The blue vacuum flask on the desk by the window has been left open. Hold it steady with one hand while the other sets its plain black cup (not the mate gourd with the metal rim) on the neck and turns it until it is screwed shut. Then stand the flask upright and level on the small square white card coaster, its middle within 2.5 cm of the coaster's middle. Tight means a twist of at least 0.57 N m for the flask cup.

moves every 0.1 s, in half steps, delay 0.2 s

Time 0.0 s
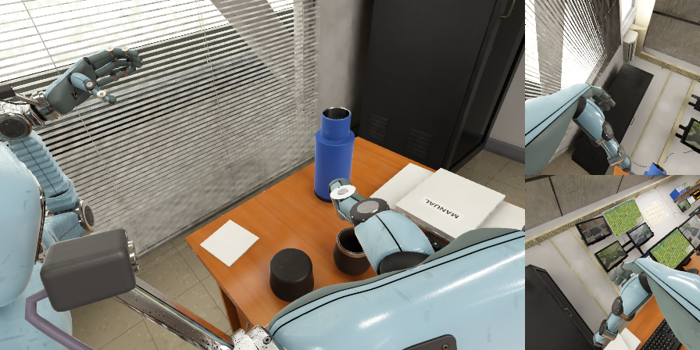C538 R528542288516517597597478488108t516523626i525655627m507655627r489656622l472656603e506602206 L416561418596521482475540412108t516477626i525345627m507345627r489344622l472344603e361644390

hold
R504504511499498503500 L508504493504504503500
R510512531497496506500 L523512483511512503500
R518524554498494508500 L541522471517520507500
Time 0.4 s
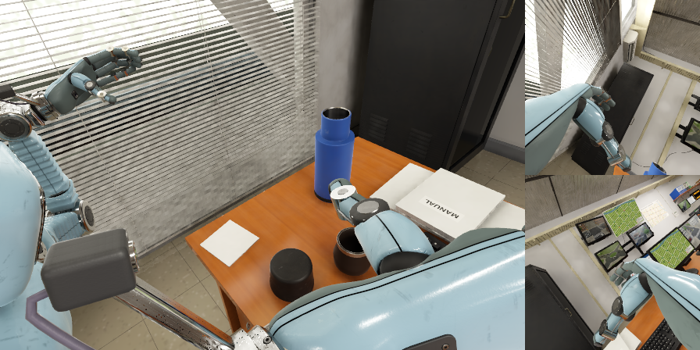C538 R528542288516517597597478488108t516523626i525655627m507655627r489656622l472656603e506602206 L416561418596521482474541412108t516477626i525345627m507345627r489344622l472344603e361644390

R524534573502492508500 L555530459524526510500
R528544585506488506500 L564534451527532512500
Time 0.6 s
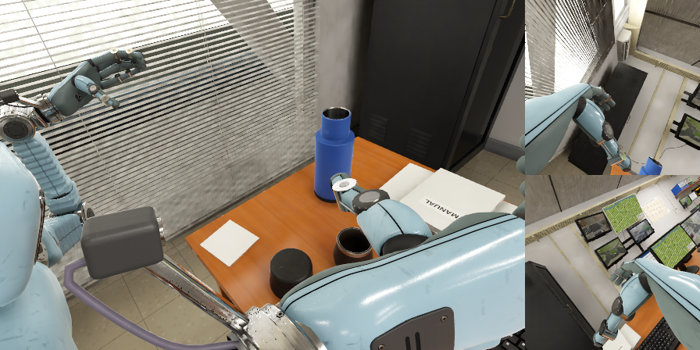C538 R529544291514518597597480489108t516523626i525655627m507655627r489656622l472656603e506600205 L419563416595523479470543415108t516477626i525345627m507345627r489344622l472344603e362645390

R529554591508482502500 L571538447530534513500e537524493
R531560595511478499500 L574540444532536512500
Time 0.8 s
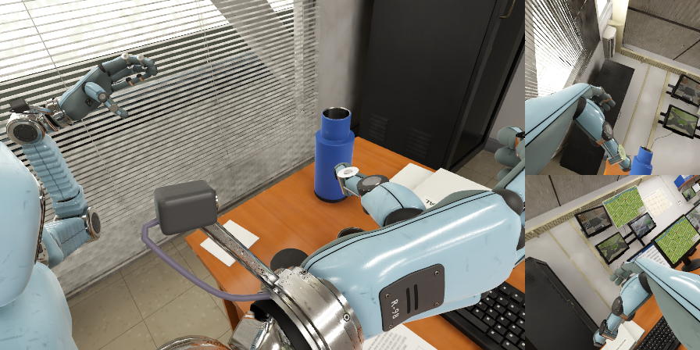C538 R532549302510518598598483493108t516523626i525655627m507655627r489656622l472656603e506598205 L426567410590531470458551425108t516477626i525345627m507345627r489344622l472344603e364648389

R531564595511478496500 L577540442532538512500
R527564595511476496500 L576540443533538514500
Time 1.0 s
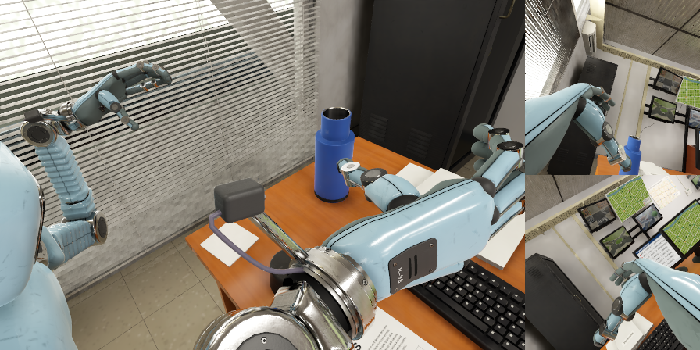C538 R535555312502515599599484500108t516523626i525655627m507655627r489656622l472656603e507598207 L434572404584539463446557438108t516477626i525345627m507345627r489344622l472344603e368650388

R523564597511474494500 L576540443533536514500e541500507
R524564598511474494500 L577542440530536513500e546496509
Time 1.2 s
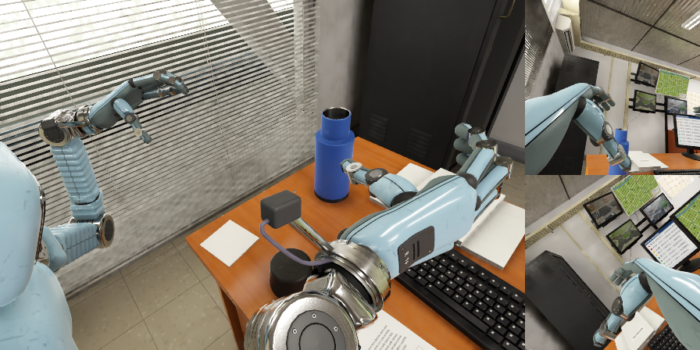C538 R538560320496511599598483506108t516523626i525655627m507655627r489656622l472656603e510604211 L440576398578546458438560450108t516477626i525345627m507345627r489344622l472344603e372652387

R524564598511474496500 L578542439530536513500e547490511
R523566597510474497500 L577540440533536514500e548482513
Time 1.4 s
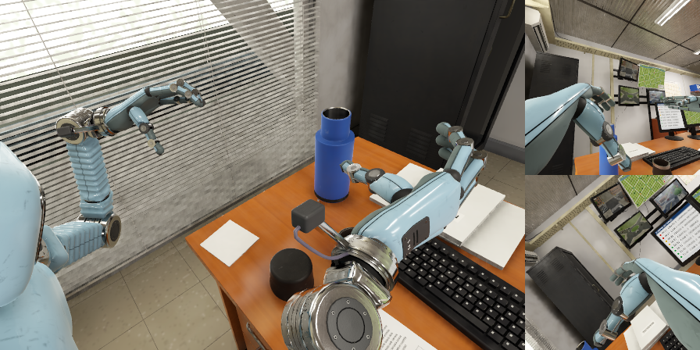C538 R541568334484507598596479517108t516523626i525655627m507655627r489656622l472656603e513613218 L450582390567558453427562472108t516477626i525345627m507345627r489344622l472344603e377652388

R522566595508474498500 L577540440533536514500e552476515
R521568593505474497500 L578542439533536514500e556474515
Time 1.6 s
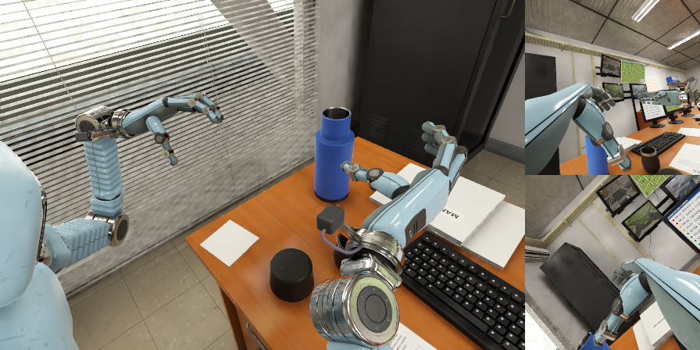C538 R543575345474503596594477526108t516523626i525655627m507655627r489656622l472656603e515622226 L459587383557567452421560490108t516477626i525345627m507345627r489344622l472344603e382651389

R522568595504474498500 L578542439532536512500e562472514
R521566596502476499500 L576544438532536512500e567470509
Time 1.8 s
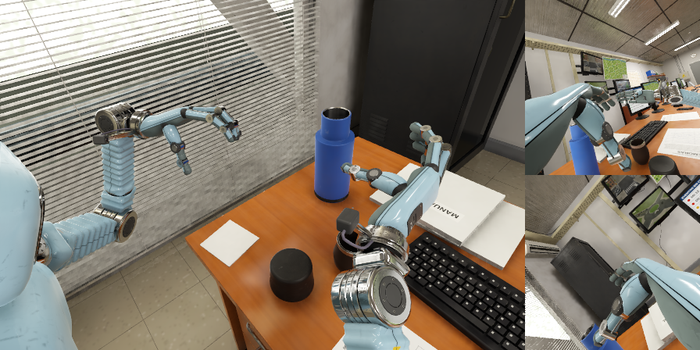C538 R545583355464501593590475535108t516523626i525655627m507655627r489656622l472656603e515627233 L467592377546576454417556509108t516477626i525345627m507345627r489344622l472344603e388648391

R519564597497478499500 L574548439533536514500e571468505
R517564598492480502500 L571554443533534514500
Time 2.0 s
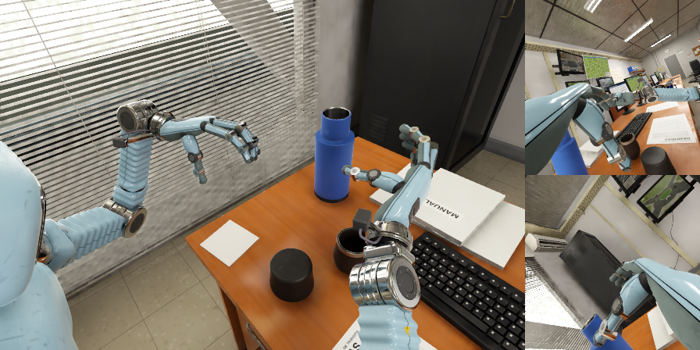C538 R547588363457501590587474542108t516523626i525655627m507655627r489656622l472656603e516628240 L473596372538581456417551523108t516477626i525345627m507345627r489344622l472344603e394645393

R514564597487482505500 L568560445532534512500
R510562597481484506500 L562570448532536512500
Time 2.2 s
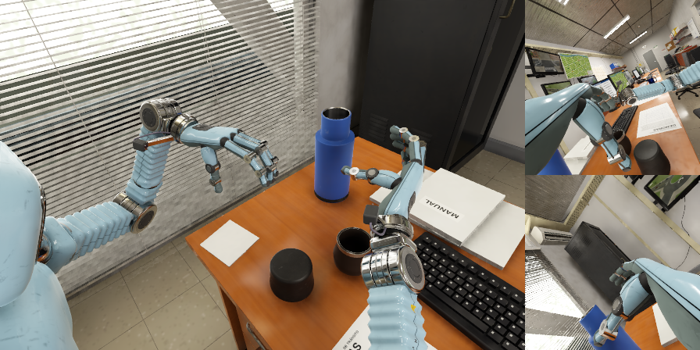C538 R549597376447502585582475552108t516523626i525655627m507655627r489656622l472656603e518625247 L483603363525590464420540545108t516477626i525345627m507345627r489344622l472344603e402641393

R505562597474486507500 L555578451533536514500
R496556593471488505500 L545582462532532512500
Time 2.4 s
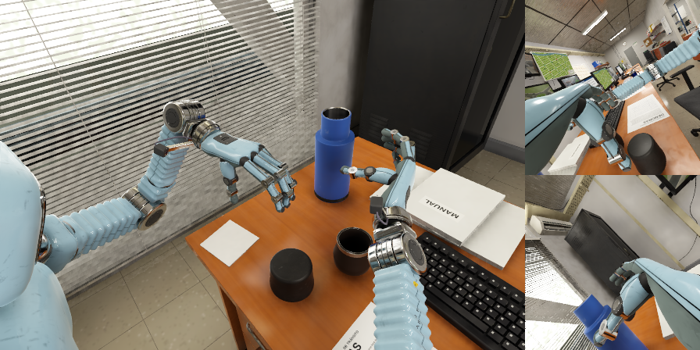C538 R550603384442504581579478558108t516523626i525655627m507655627r489656622l472656603e520618257 L488608359519594470424533556108t516477626i525345627m507345627r489344622l472344603e410638393

R486550587469488501500 L532582471531530510500
R480538572472490499500 L517572481525526509500
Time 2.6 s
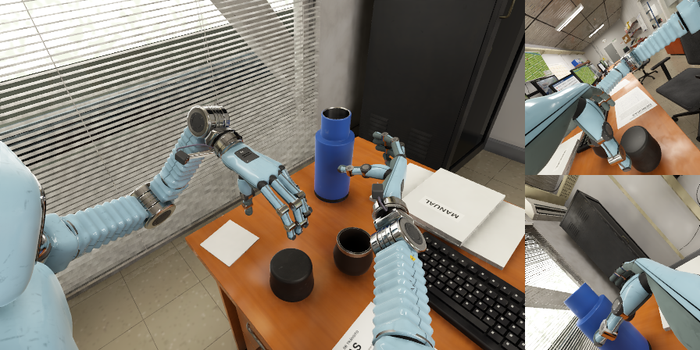C538 R550613397435510576575488566108t516523626i525655627m507655627r489656622l472656603e521609268 L495619353508598483434518573108t516477626i525345627m507345627r489344622l472344603e417636391

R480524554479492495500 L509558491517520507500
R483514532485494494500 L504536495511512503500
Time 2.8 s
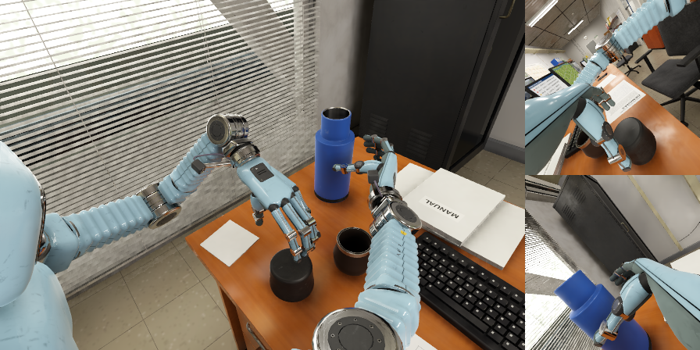C538 R548617404432516572572494569108t516523626i525655627m507655627r489656622l472656603e518602281 L498626351504600491440510580108t516477626i525345627m507345627r489344622l472344603e422634389

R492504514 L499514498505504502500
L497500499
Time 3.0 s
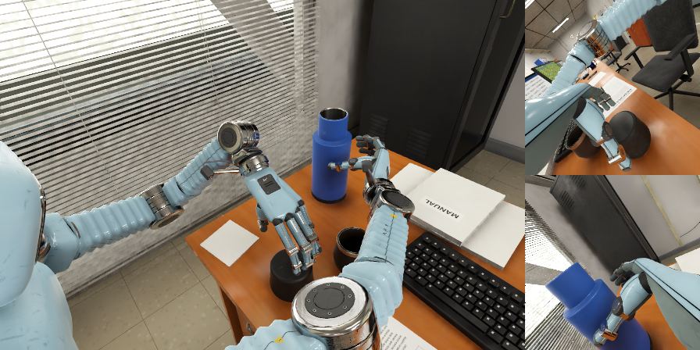C538 R546621410430523567569499572108t516523626i525655627m507655627r489656622l472656603e514599290 L499633350500600498447502585108t516477626i525345627m507345627r489344622l472344603e424634388

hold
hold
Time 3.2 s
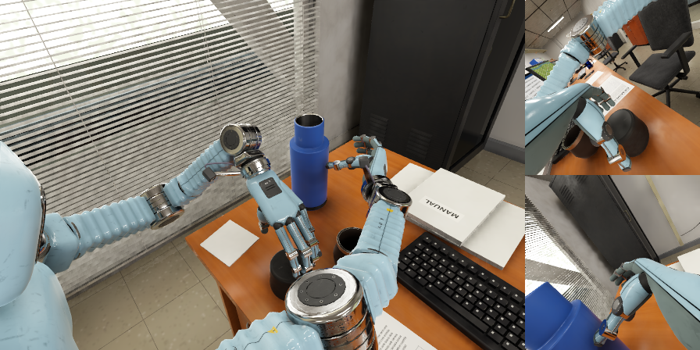C538 R545622411429525566568500573108t516523626i525655627m507655627r489656622l472656603e512598292 L499635350500600500449500586108t516477626i525345627m507345627r489344622l472344603e425634388

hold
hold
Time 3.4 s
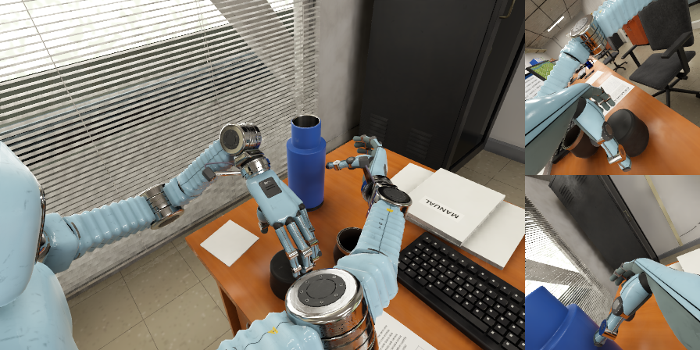C538 R545622411429525566568500573108t516523626i525655627m507655627r489656622l472656603e512598292 L499635350500600500449500586108t516477626i525345627m507345627r489344622l472344603e425634388

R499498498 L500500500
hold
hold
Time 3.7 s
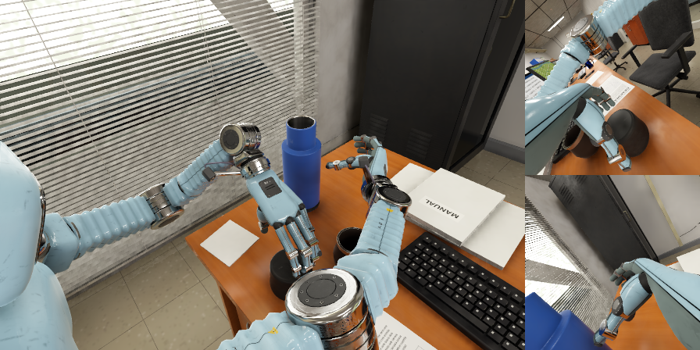C538 R545622411429525566568500573108t516523626i525655627m507655627r489656622l472656603e512598292 L499635350500600500449500586108t516477626i525345627m507345627r489344622l472344603e425634388

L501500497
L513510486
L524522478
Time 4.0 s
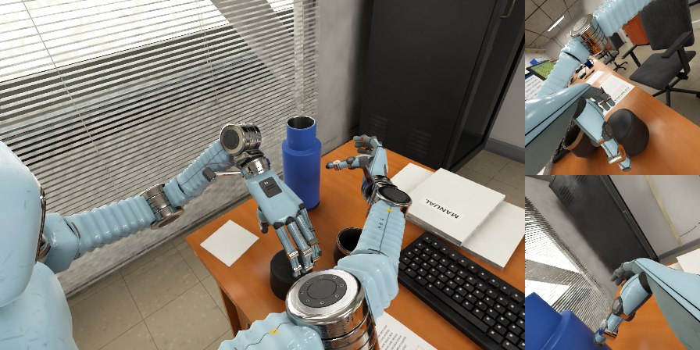C538 R545621411429525566568500573108t516523626i525655627m507655627r489656622l472656603e513598292 L499635350500600500449500586108t516477626i525345627m507345627r489344622l472344603e425634388

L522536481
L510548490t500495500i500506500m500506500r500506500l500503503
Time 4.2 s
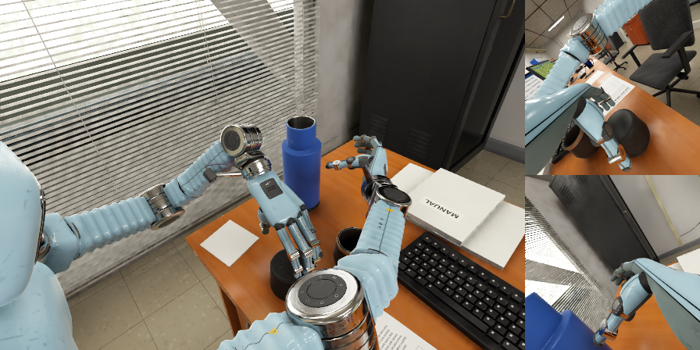C538 R545621411429525566568500573108t516523626i525655627m507655627r489656622l472656603e513598292 L499635350500600500449500586108t516477626i525345627m507345627r489344622l472344603e425634387

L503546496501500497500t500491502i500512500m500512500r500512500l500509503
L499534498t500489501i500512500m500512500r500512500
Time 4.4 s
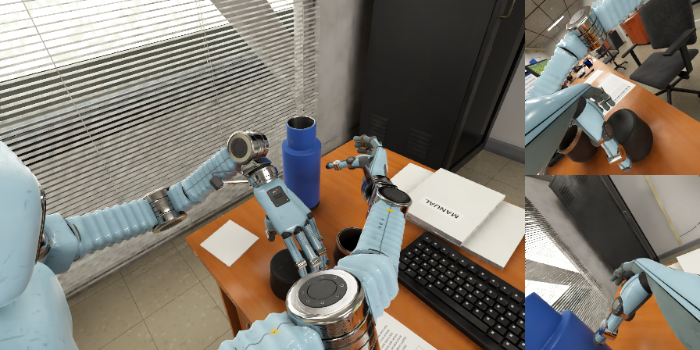C538 R545622411429525566568500573108t516523626i525655627m507655627r489656622l472656603e513598292 L503640347499600500449500586108t516477626i525345627m507345627r489344622l472344603e427636385

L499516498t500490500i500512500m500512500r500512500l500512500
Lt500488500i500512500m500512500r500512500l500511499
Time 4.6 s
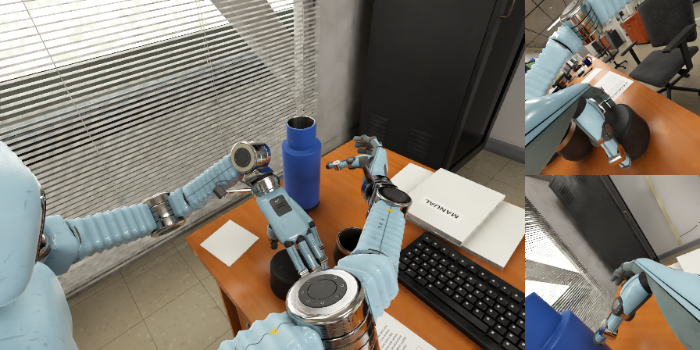C538 R545622411429526566568500573108t516523626i525655627m507655627r489656622l472656603e513598292 L503645347500600500449500586105t516473627i525351628m506351627r489350622l472348606e425639384

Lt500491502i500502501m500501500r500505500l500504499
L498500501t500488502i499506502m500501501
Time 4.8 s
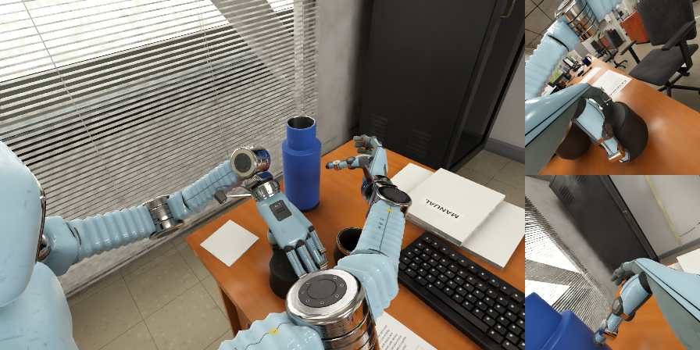C538 R545622411429525566568500573108t516523626i525655627m507655627r489656622l472656603e513598292 L503647347500600500449500586094t516468628i525357627m506357627r489356622l472354607e424640384

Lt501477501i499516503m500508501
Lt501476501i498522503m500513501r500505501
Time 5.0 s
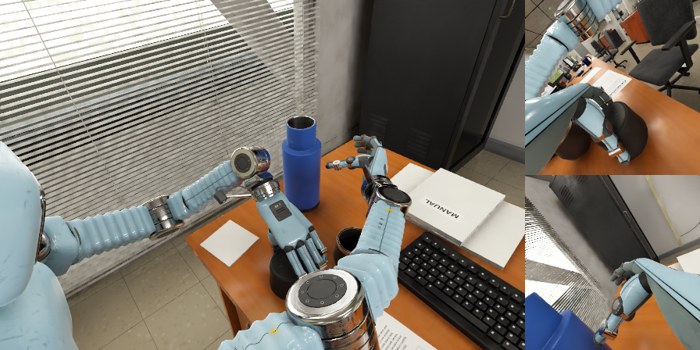C538 R545621411429525566568500573108t516523626i525655627m507655627r489656622l472656603e513598292 L503647346500600500449500586098t516471628i525356626m506357627r489363622l472362606e424640384

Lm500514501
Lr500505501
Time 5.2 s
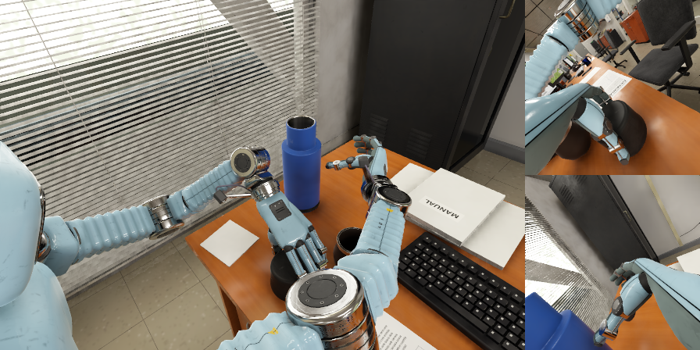C538 R545621411429525566568500573108t516523626i525655627m507655627r489656622l472656603e513598292 L503647347500600501449500586098t516468628i525353627m506354627r489360622l472360606e424640384

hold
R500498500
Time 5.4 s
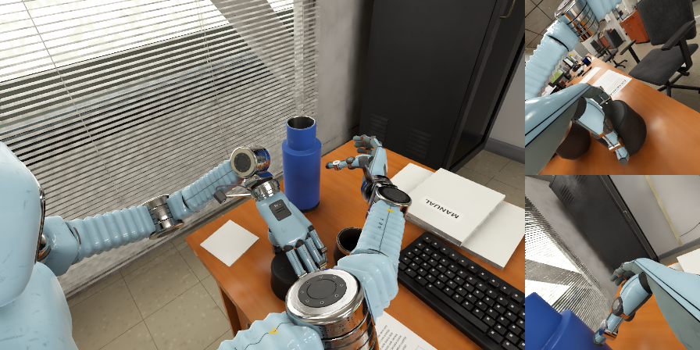C538 R545621411429525566568500573108t516523626i525655627m507655627r489656622l472656603e513598292 L503647347500600501449500586099t516468627i525353626m506353627r488360622l472360606e424640384

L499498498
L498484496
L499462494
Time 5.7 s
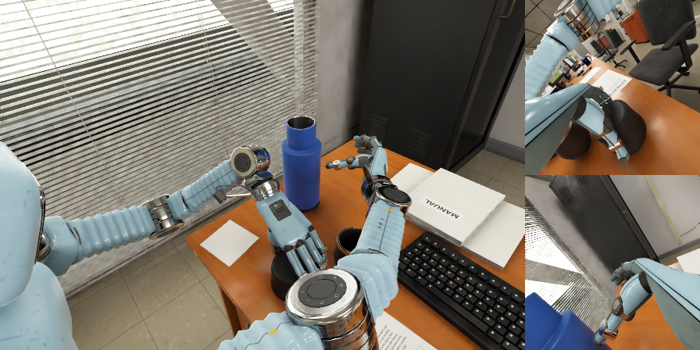C538 R545621411429525566568500573108t516523626i525655627m507655627r489656622l472656603e513598292 L503647347500600501449500586099t516468627i525352626m506353627r488359622l472360606e424640384

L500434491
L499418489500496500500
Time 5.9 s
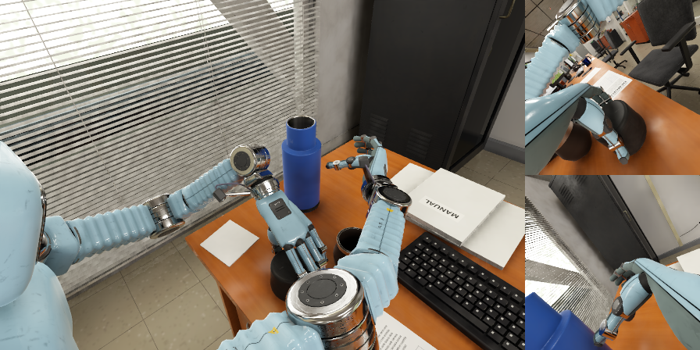C538 R545622411429525566568500573108t516523626i525655627m507655627r489656622l472656603e513598292 L503645346500600500449500586099t516468627i525352626m506352627r488359622l472360606e425640384

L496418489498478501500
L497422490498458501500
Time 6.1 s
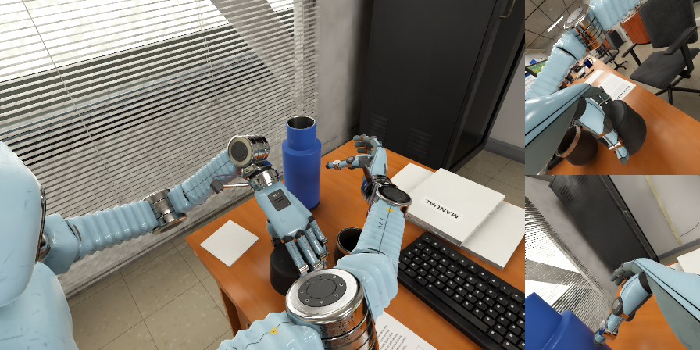C538 R545621411429525566568500573108t516523626i525655627m507655627r489656622l472656603e513598292 L503637345500600500448500586099t516468627i525352626m506352627r488359622l472360606e427636385

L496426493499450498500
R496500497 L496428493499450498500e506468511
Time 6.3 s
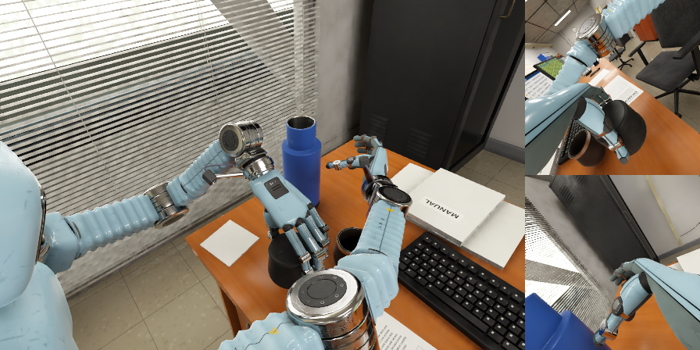C538 R545621411429525566568500573108t516523626i525655627m507655627r489656622l472656603e513598292 L502628344500600500439500579099t516468627i525352626m506352627r488359622l472360606e428632386

R478500489 L498426496500450500500
R456500478500498500500 L500426496500450500500
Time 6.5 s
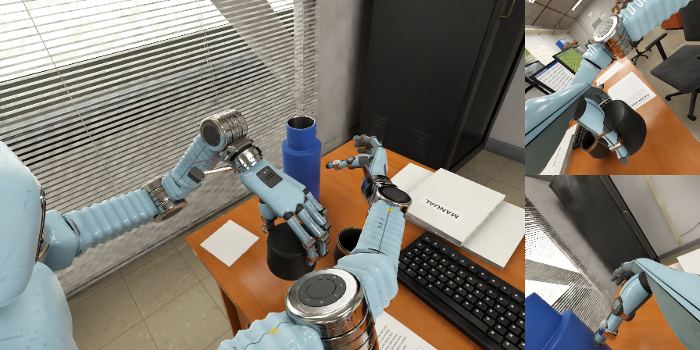C538 R545621411429525566568500573108t516523626i525655627m507655627r489656622l472656603e513598292 L502620343500600500424500565099t516468627i525352626m506352627r488359622l472360606e428629388

R434498468499494498500 L498426496500450500500
R422500465499492498500 L498428501500450500500e515424507
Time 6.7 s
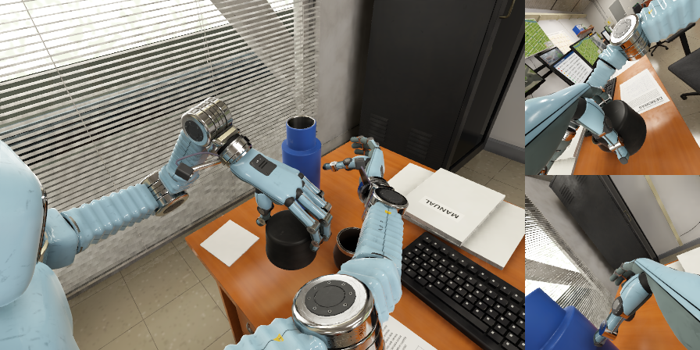C538 R543622411429525566568500573108t516523626i525655627m507655627r489656622l472656603e514597289 L502614343500600500416500554099t516468627i525352626m506352627r488359622l472360606e429624389

R419502481500494500500 L498428505500450500500e502404512
R424508503 L499428510499450498500e493390513
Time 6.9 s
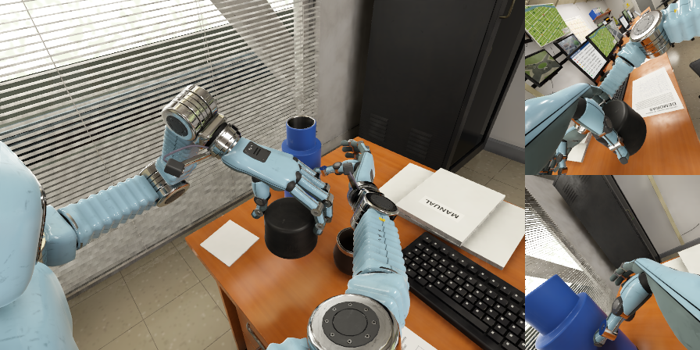C538 R534621406428526564567500574108t516523626i525655627m507655627r489656622l472656603e517596282 L502604343500600500405500531099t516468627i525352626m506352627r488359622l472360606e431617390

R436512521500496500500 L498428517499452498500e488388507
R453518530t500505500i500494500m500494500r500494500l500497503 L501434527498452501500e486390499
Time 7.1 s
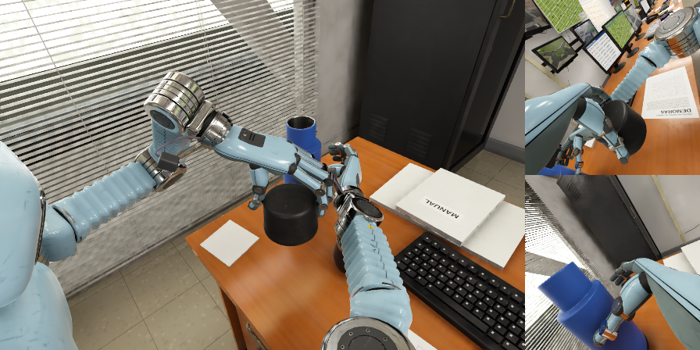C538 R528622405428526564566500575108t516523626i525655627m507655627r489656622l472656603e519598276 L502598343500600501402500517099t516468627i525352626m506352627r488359622l472360606e432606391

R465512528t500509502i500488500m500488500r500488500l500491503 L502438538498450501500e481400494
R475510521t500511501i500488500m500488500r500488500 L501448547500450500500e476408490
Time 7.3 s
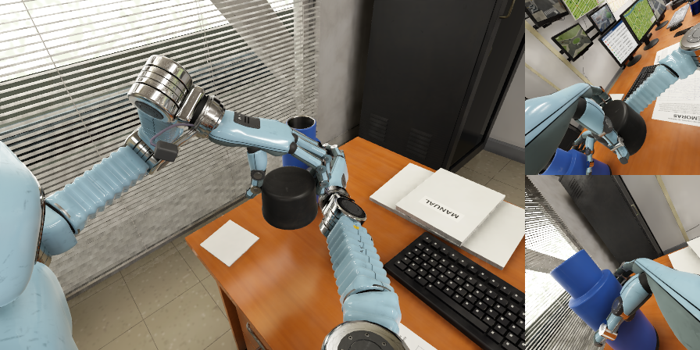C538 R519623408427526563565500576108t516523626i525655627m507655627r489656622l472656603e519601277 L502588346500600500400500494099t516468627i525352626m506352627r488359622l472360606e431594392

R487502509t500510500i500488500m500488500r500488500l500488500 L501458556501450497500t499477502i498525504r502505500e471422493
Rt500512500i500488500m500502500r500488500l500489499 L502470563501450497500e474434489
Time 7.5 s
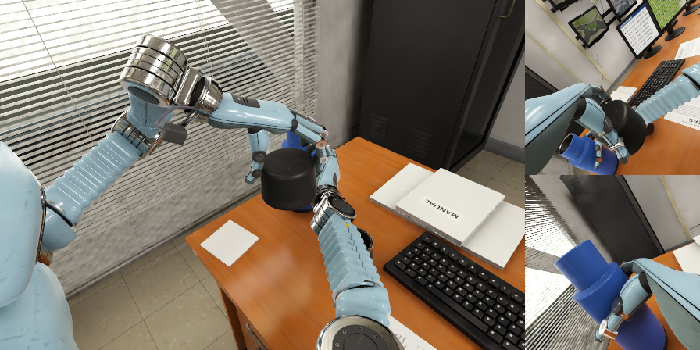C538 R516625411426527562565500576101t516529627i525646627m506647627r489647622l472649607e518604279 L502582351499600500403499474099t516468627i525352626m506352627r488359622l472360606e429582391

Rt500507501i500501500m500500501r500499500l500495499 L503480569500450500500e479444486
Rt500510502i500497502m500497501r500498501 L502484570500452500500e481450486
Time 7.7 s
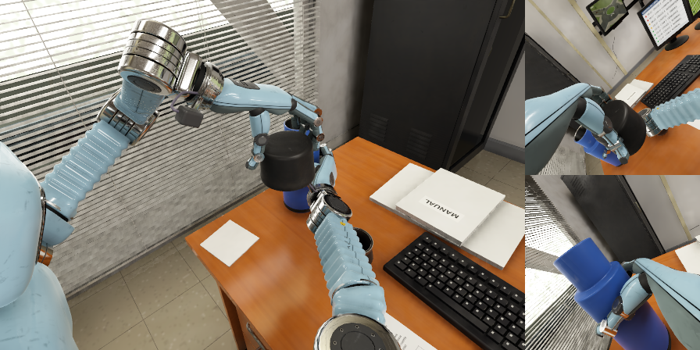C538 R514625411426526562565500576091t516534627i525640627m507642627r489642622l472642607e518605281 L502578358500600500410500456099t516468627i525352626m506352627r488359622l472360606e426573390

R500500500t500520502i499485503m500490501r501496502l500501501 L503494572502452499500e486454483
Rt499527502i499477503m500485501l501498502 L503498572502450499500e493456479
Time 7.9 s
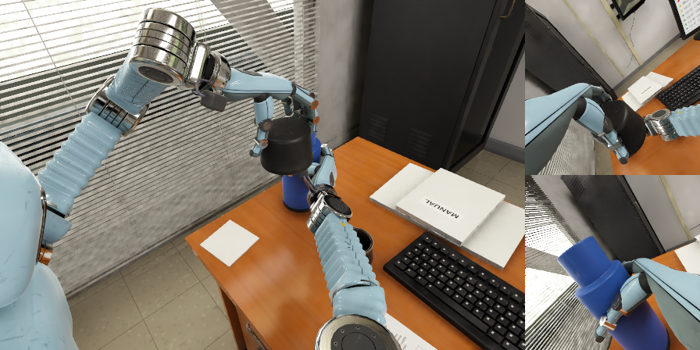C538 R514625411426526562565500576103t517528627i525646626m507648627r488646621l472641605e518605281 L503576365500600499421500439099t516468627i525352626m506352627r489359622l472360606e423567389

Rl501497502 L502500570502450499500e502460474
Rr500494502 L504502571501450502500e507466471
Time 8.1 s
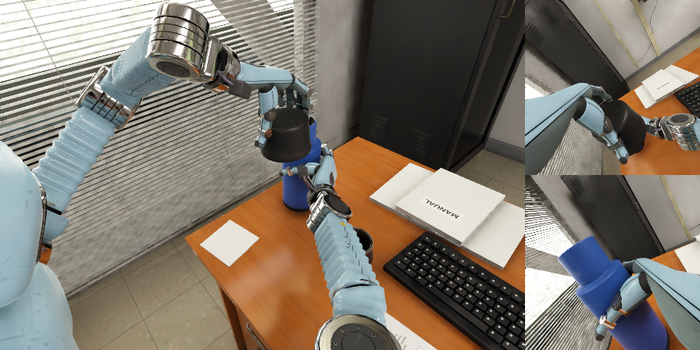C538 R514625411426526562565500576101t517530627i525646627m507648627r488647622l472642605e518605281 L503575373500600500434500425099t516468627i525352626m506352627r489359622l472360606e422561387

Rt498524501r501494502 L504504571501450502500e514470467
L503504569502452499500e520474466
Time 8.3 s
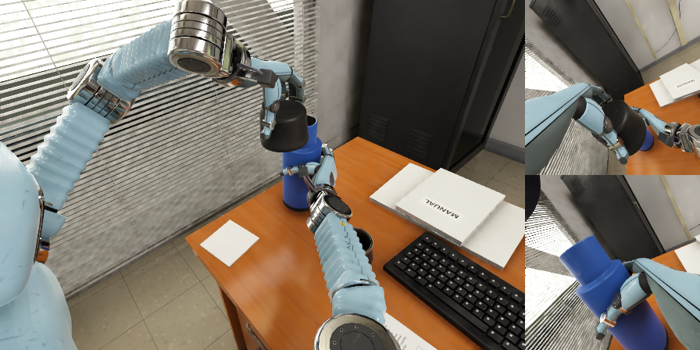C538 R514625411427527562565500576101t517531627i525647626m507649627r488648622l472642605e517605281 L503575379500600500446500416099t516468627i525352626m506352627r489359622l472360606e421557384

L503506564502456499500e522478465
L504506557503460501500e527484462
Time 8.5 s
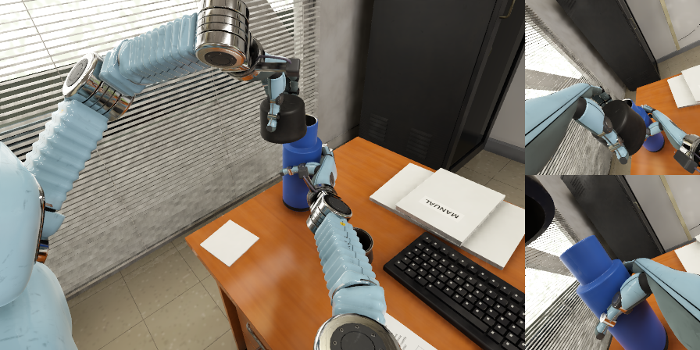C538 R514625411427527562565500576101t517531627i525648626m507649627r488648622l472642605e517605281 L504576387500600499463499407099t516468627i525352626m506352627r489359622l472360606e423553380

L502504542503470501500e528490469
L502504529500480500500e522496479
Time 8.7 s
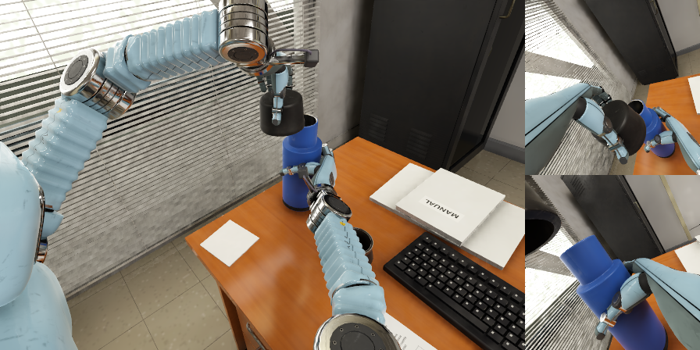C538 R514625411427527562565500576102t517531627i525648626m507650627r489649622l472643605e517605281 L504576397500600499484499401099t516468627i525352626m506352627r489359622l472360606e425551377

L501504515500490500500
hold
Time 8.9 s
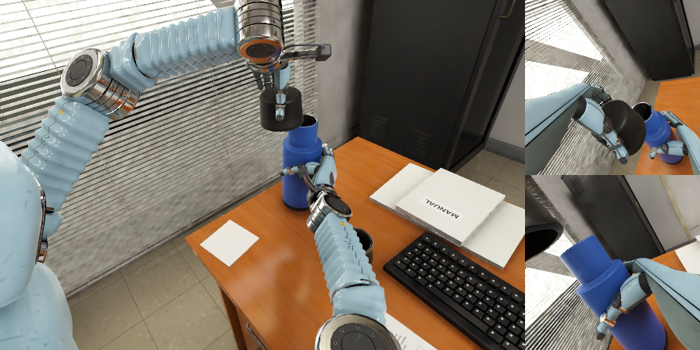C538 R514625411427527562565500576102t517531627i525648626m507650627r489649622l472643605e518605281 L504576401500600500495500400099t516468627i525352626m506352627r489359622l472360606e428550373

hold
Ri499475504r501494502
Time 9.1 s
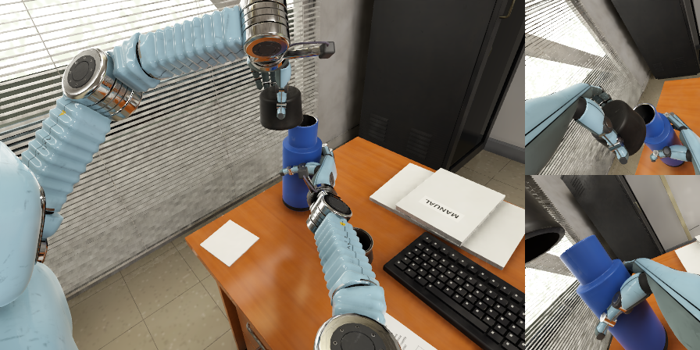C538 R514625411427527562565500576102t517531627i525648626m507650627r489649622l472643605e518605281 L504577402500600499498499400099t516468627i525352626m506352627r489359622l472360606e430550372

hold
R495494496500502500500
R487490493500506500500
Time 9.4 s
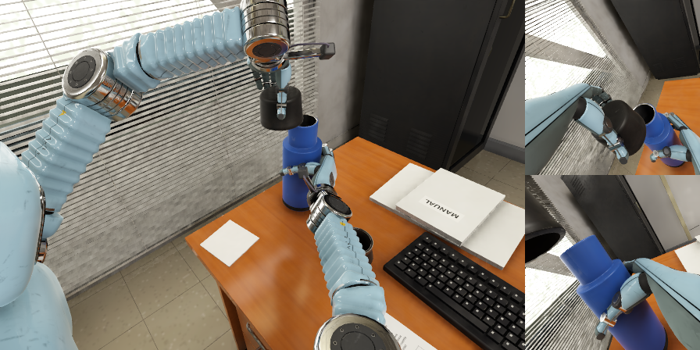C538 R514625411427527562565499576102t517531627i525648626m507650627r489649622l472643605e518605281 L504577402500600500498500400099t516468627i525352626m506352627r489359622l472360606e430550372

R478490489500512500500
R471490484501518497500e499550482
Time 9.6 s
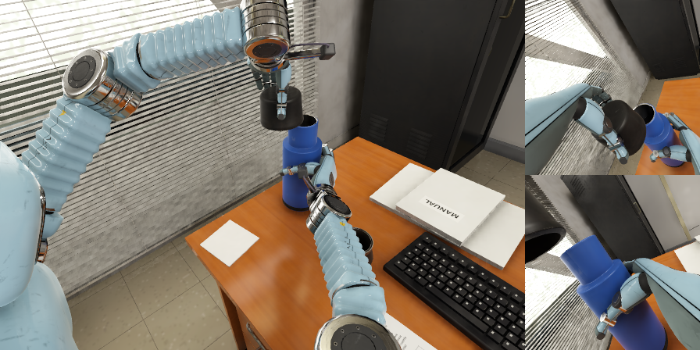C538 R514625411427527563565500576102t517531627i525649626m507650627r489649622l472643605e518605280 L504577402500600500498500400099t516468627i525352626m506352627r489359622l472360606e430550372

R466494480501524497500e495560487
R462494480503528496500 L499498498
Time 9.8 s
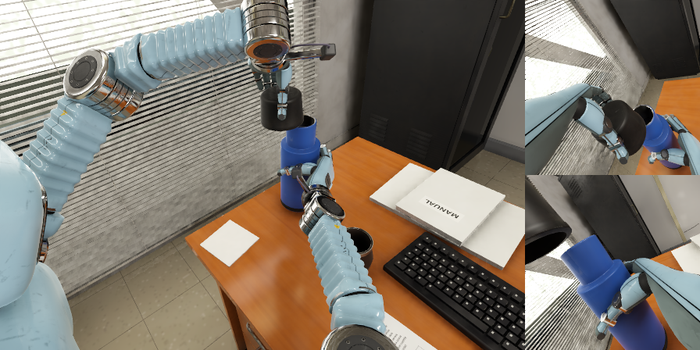C538 R512625410430527566569500573102t517531627i525649626m507650627r489649622l472643605e518609278 L504577402500600500497500400099t516468627i525352626m506352627r489359622l472360606e430550372

R462496480502528495500t498523502i499474504m500483501r501495501
R463496482503526496500
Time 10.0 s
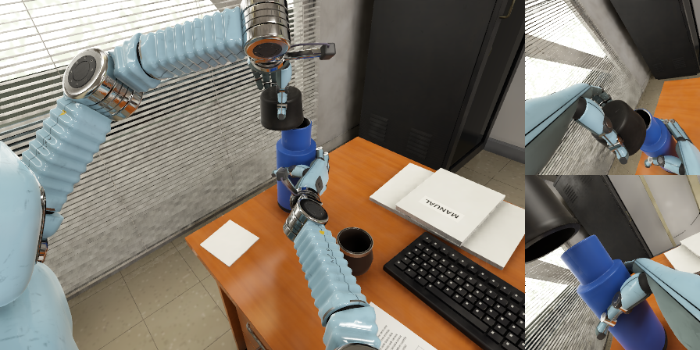C538 R509624408437528573575499566102t517531627i525649626m507650627r489649622l472643605e518615276 L504577402500600500497500400099t516468627i525352626m506352627r489359622l472360606e430550372

R472504486502518499500
R483510493502508499500 Lt501478502m501515500r501505501
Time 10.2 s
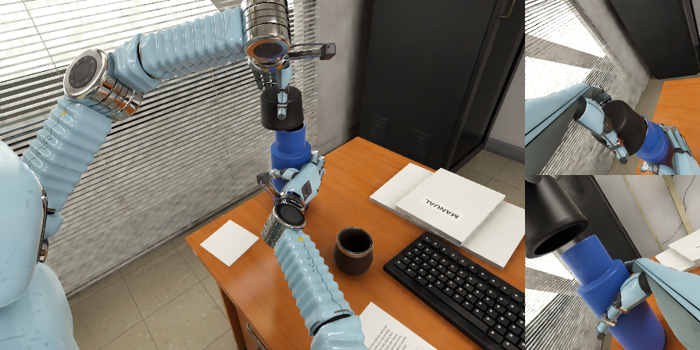C538 R507624407444529578581498559102t517531627i525649626m507650627r489649622l472643605e516622277 L504577402500600500498500400099t516468627i525352626m506352627r489359622l472360606e430550372

R492508498
R496504500500500500500
